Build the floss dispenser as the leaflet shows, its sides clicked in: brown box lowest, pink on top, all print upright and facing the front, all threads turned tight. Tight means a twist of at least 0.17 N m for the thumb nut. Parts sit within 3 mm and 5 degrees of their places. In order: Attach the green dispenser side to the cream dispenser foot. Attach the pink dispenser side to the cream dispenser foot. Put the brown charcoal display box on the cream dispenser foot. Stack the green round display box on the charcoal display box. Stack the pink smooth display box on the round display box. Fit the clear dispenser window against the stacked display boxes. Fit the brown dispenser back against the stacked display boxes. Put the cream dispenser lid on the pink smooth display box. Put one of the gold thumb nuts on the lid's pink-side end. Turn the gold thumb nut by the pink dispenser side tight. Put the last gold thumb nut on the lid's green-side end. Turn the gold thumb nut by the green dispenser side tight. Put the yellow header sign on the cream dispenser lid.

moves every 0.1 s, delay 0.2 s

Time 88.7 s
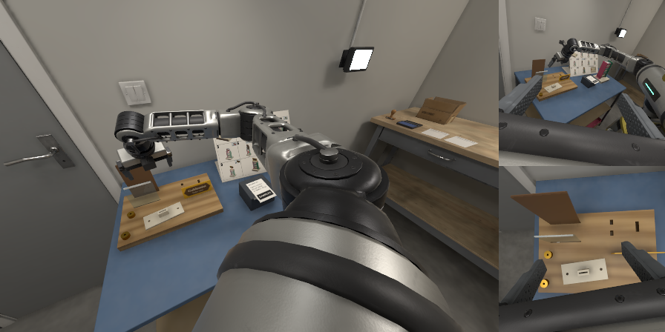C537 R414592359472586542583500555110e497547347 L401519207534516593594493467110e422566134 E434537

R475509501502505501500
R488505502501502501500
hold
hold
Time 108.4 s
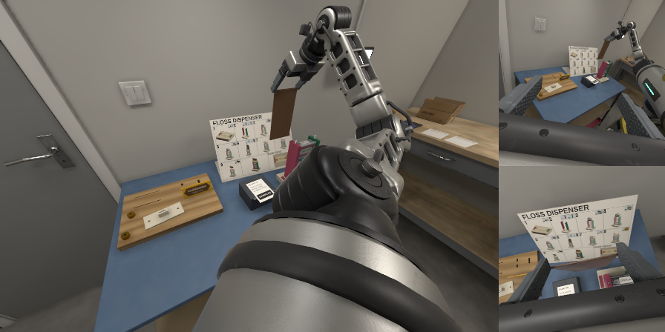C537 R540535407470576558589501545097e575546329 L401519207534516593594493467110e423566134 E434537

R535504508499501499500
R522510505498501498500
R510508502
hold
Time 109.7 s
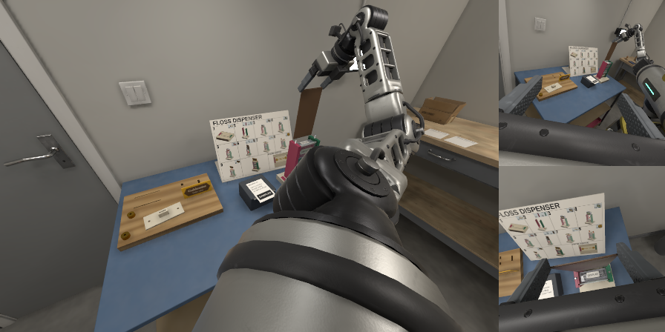C537 R559537411472577557590500544097e577545327 L401519207534516593594493467110e423566134 E434537

hold
R500501500
R500503500e499506499
R500504500
R500504500
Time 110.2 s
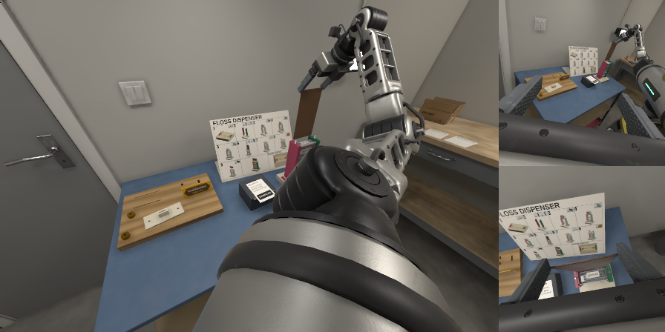C537 R559538411472577557590500544097e577545327 L401519207534516593594493467110e423566134 E434537

R500504500
R500504500
R500503500
R500503499
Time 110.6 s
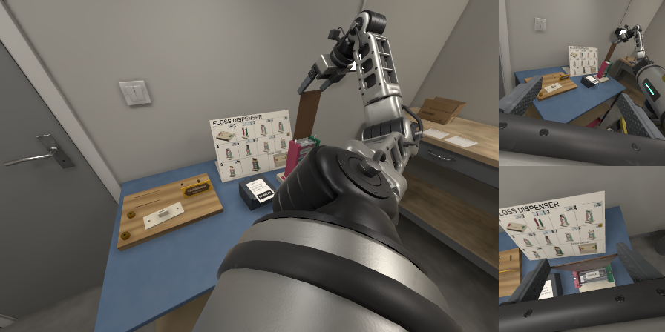C537 R559540411472577557590500544097e578546327 L401519207534516593594493467110e422566134 E434537

hold
R500501500
hold
hold
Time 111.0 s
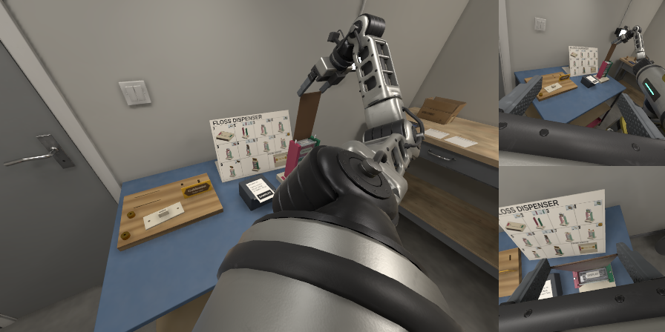C537 R559541410472577557590500544097e578547326 L401519207534516593594493467110e422566134 E434537

R500510500
R500521500
R500532500
R500540500e506521485
R500544500e504523485
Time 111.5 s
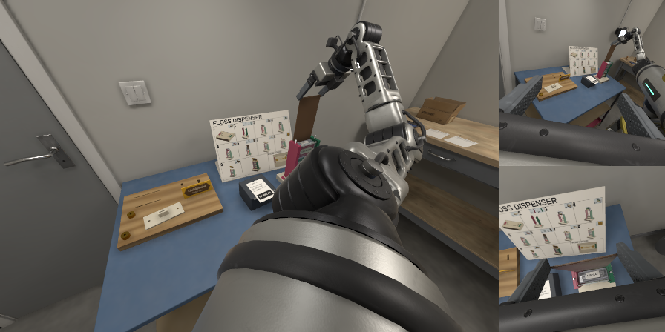C537 R559547411472577557590500544097e580551323 L401519207534516593594493467110e422566134 E434537

R500545500e504521485
R500544499e503520485
R501543499e501519487
R500540500e500516489
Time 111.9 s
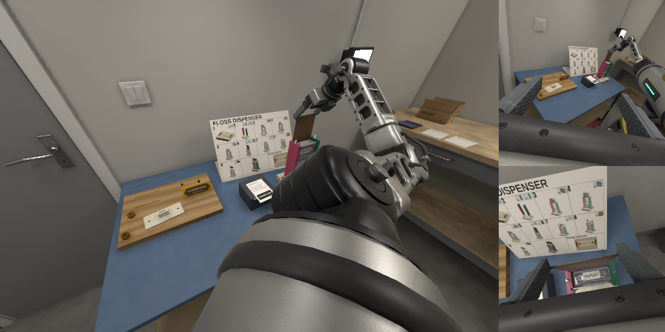C537 R559566411472577557590500544097e582560316 L401519207534516593594493467110e422566134 E434537

R500535500e499513491
R500524500
R500513500500500500513
R500505500
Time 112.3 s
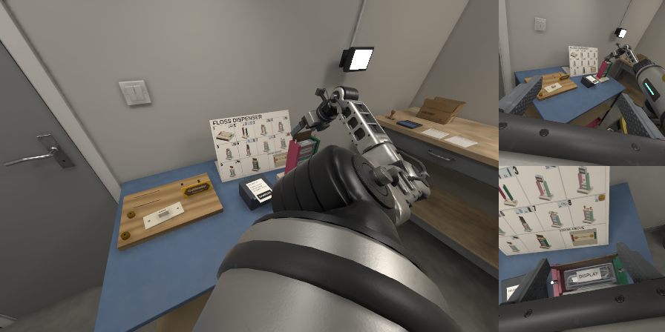C537 R559582411472577557590500544097e581566313 L401519207534516593594493467110e422566134 E434537

hold
hold
hold
R500500500
hold
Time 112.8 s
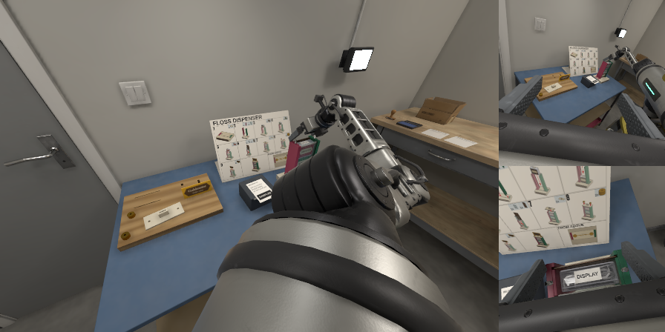C537 R559585411472577557590500544110e581567312 L401519207534516593594493467110e423566134 E434537

hold
R501492497
R501482493
R492475487
R480474482499500500500e503497498
R467483479498499499500e501500499
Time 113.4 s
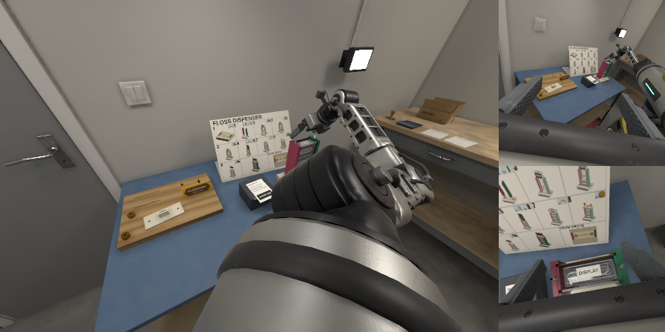C537 R558579408472577557590500544110e583565311 L401519207534516593594493467110e422566134 E434537

R457493478498499499500e500501500
R454501477497499499500e499500501
R454505477497498499496e497501504
R453508478497498499500
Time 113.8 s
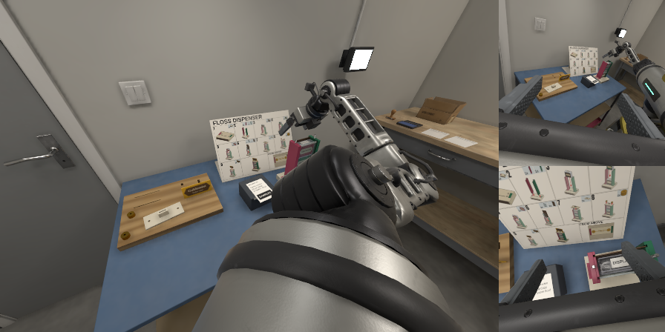C537 R543574399472579555589500545110e583565311 L401519207534516593594493467110e422566134 E434537

R453509479497498499496
R454510480497498498496e494496513
R454511479497498499496e492496515
R454512479498499499496e491494517
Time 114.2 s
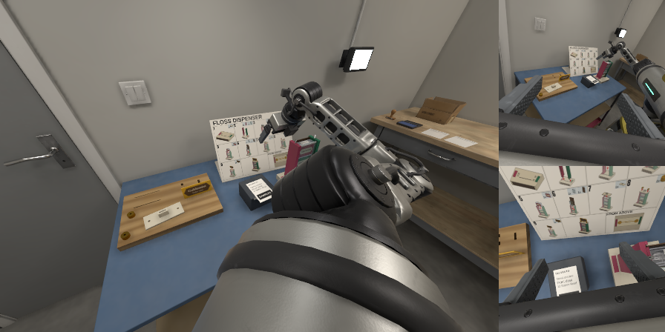C537 R523577390473582551588500547102e582564313 L401519207534516593594493467110e422566134 E434537

R454513479498499499496e489492520
R454513480497498499496e486489524
R455514480497498499496e483486526
R455514480497498499496e479483528
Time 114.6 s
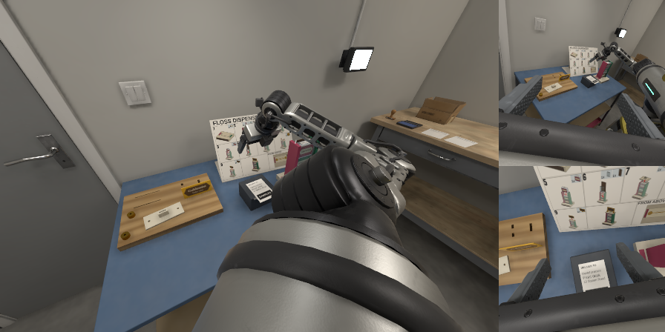C537 R500584380474585546587500549094e576560324 L401519207534516593594493467110e422566134 E434537

R455515479497498499496e474478530
R456515480498499499496e470471531
R456516480498499498496e464464532
R456516480497499499496e458463530
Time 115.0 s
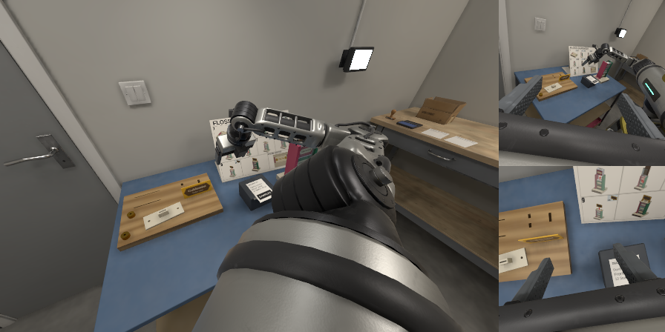C537 R483589372474587543586500551086e569553334 L401519207534516593594493467110e422566134 E434537

R455517480497498499496
R455517479497498499496
R456517480497499499496e444481516
R456518480497499499496e444489511
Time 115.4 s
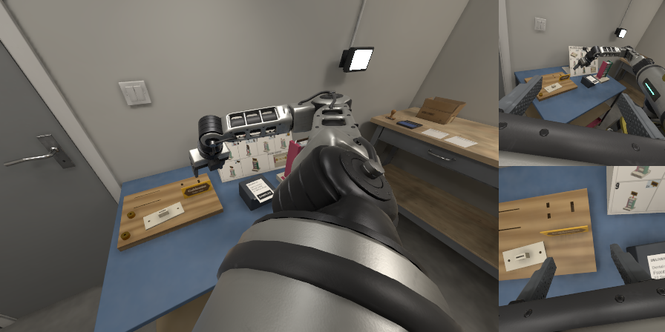C537 R463597364476589539585500553078e551538347 L401519207534516593594493467110e422566134 E434537

R456519479497498499496
R456519479498498499496
R457519481498498499496
R458519481498499499496
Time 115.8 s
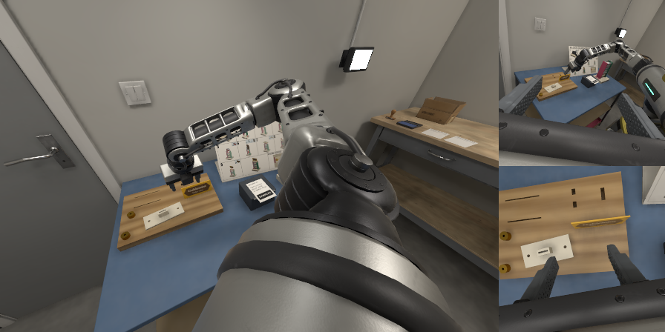C537 R442606354477591535584500554070e520532352 L401519207534516593594493467110e422566134 E434537

R460519482499499499496
R469517486499499499496
R479512491498499499496
R490506495498499500496
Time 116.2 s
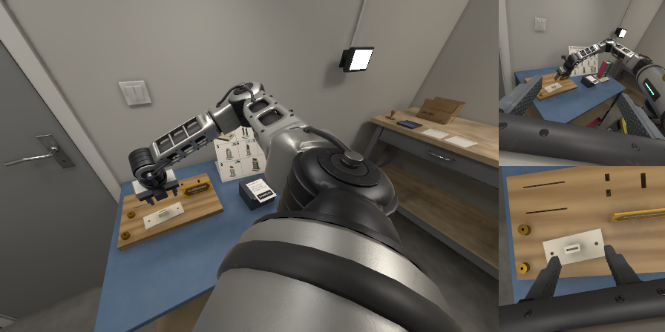C537 R425614346479592533583499556062e499534348 L401519207534516593594493467110e423566134 E434537

R497501499500499501495e495497498
R500500500e500497500
R500499500500500500500e500500500
hold
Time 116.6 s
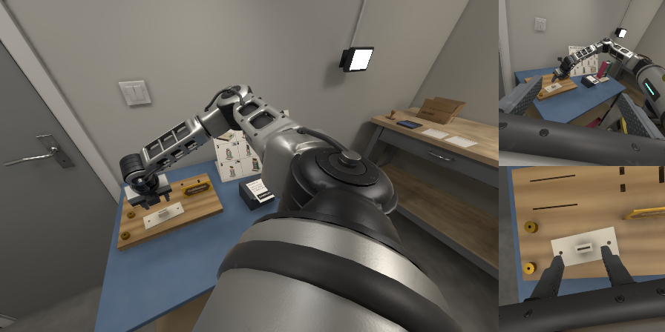C537 R422616345478592531583500556055e496535347 L401519207534516593594493467110e423566134 E434537

hold
R499510502500499500500
R499522503
R498531505500500500500
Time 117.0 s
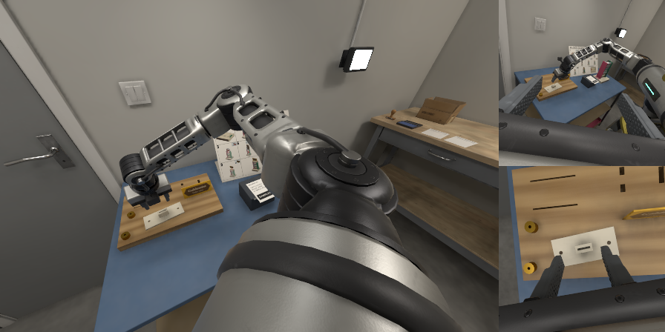C537 R422618345479593531582500557055e496535347 L401519207534516593594493467110e422566134 E434537

R498532505500501500500
R498528504500501500500
R498521504
R499511502
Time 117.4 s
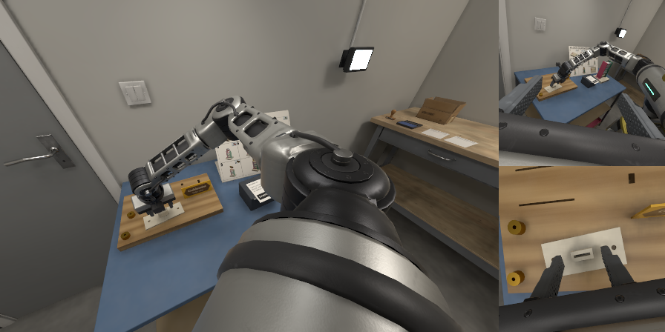C537 R421629347479593531583500556055e493541346 L401519207534516593594493467110e423566134 E434537

hold
R500500500
hold
R500500500500500500494
hold
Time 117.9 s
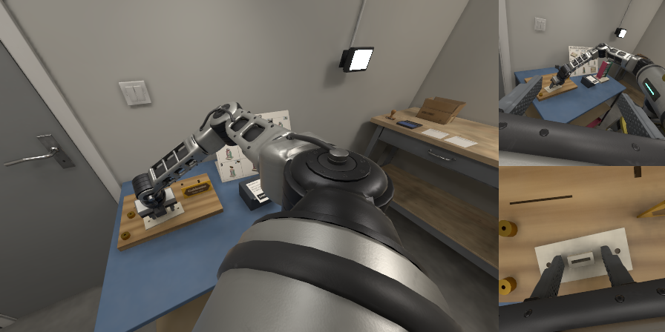C537 R421634348479593531583500556055e492544345 L401519207534516593594493467110e423566134 E434537

R500500500500500500494
hold
R500500500500500500494
hold
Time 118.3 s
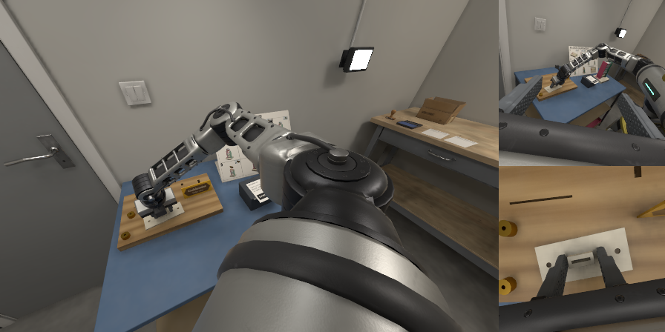C537 R421633348479593531583500556043e492544345 L401519207534516593594493467110e423566134 E434537

R500500500500500500494
Re497497499
R500500500500500500494
hold
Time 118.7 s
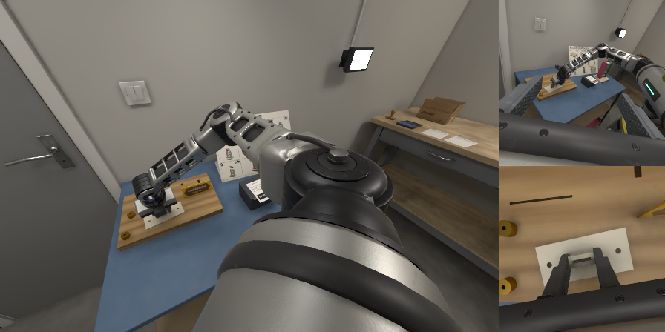C537 R421634348479593531583500556034e492544345 L401519207534516593594493467110e423566134 E434537

hold
hold
R503491498
R507481494
R517471487500501500500
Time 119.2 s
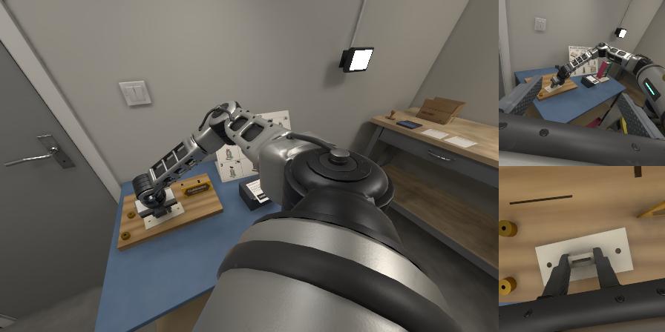C537 R422633347479593531583500556034e492543345 L401519207534516593594493467110e423566134 E434537

R527466483
R534464489500501500500
R539464498
R541465507500501500500
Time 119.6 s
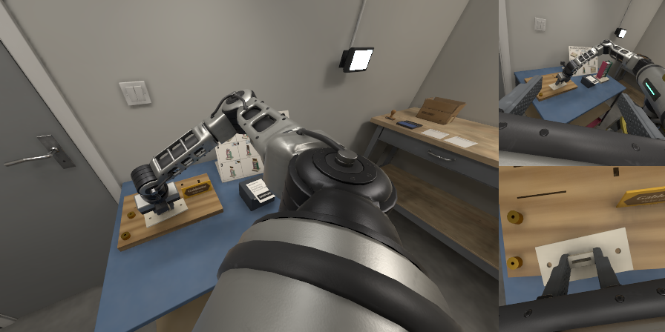C537 R432619342479593532583500555034e503536350 L401519207534516593594493466110e423566134 E434537

R542467512500502500500
R542470516
R543472518500501499500
R543473520500502499500
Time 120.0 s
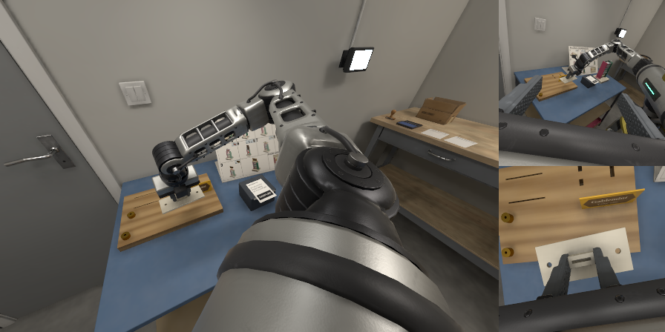C537 R448606345479592532584501554034e520533352 L401519207534516593594493466110e423566134 E434537

R543474522
R543476523
R544478524500501499500e549523478
R544480525500502500500e544526476
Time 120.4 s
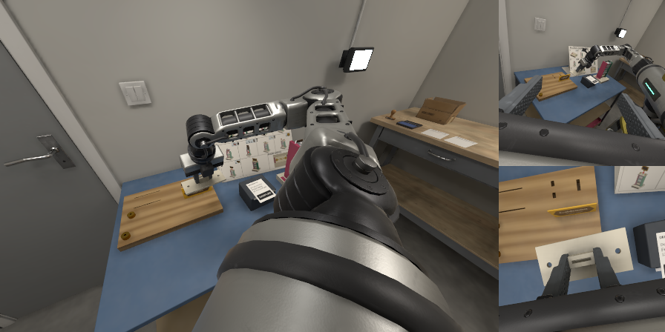C537 R469593355480593532585500552034e551538346 L401519207534516593594493466110e423566134 E434537

R544482525500502500500
R545483526500502499500
R545483526
R545485526500501500500
